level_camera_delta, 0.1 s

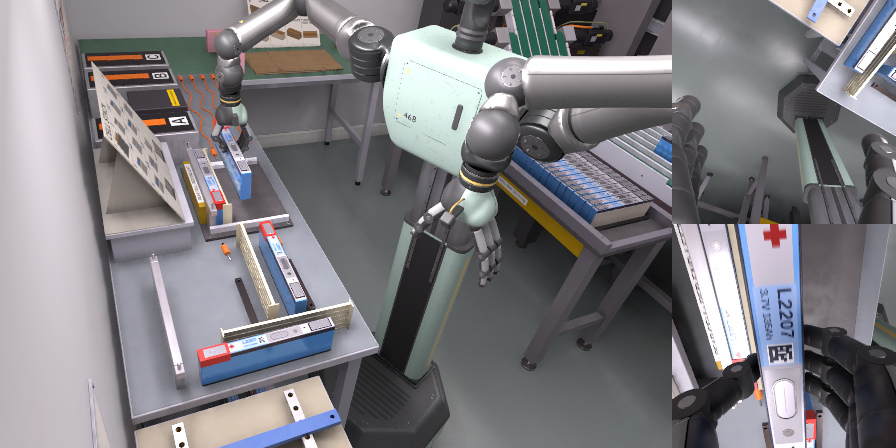R -217 819 1362, 3 100 1, 92 -3 40, 26, tips 0 -24 144, 23 20 147, 0 20 147, -23 20 147. L 278 573 679, 0 100 0, -75 0 66, 126, tips 0 76 145, 23 -74 147, 0 -74 147, -23 -74 147. Base. Camera 1039, 8 62 78, 99 -12 0

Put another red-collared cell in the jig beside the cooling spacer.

R493498523500499500485t500533484i500482493m500479492r500482493 L501500499500500500500 B500500500
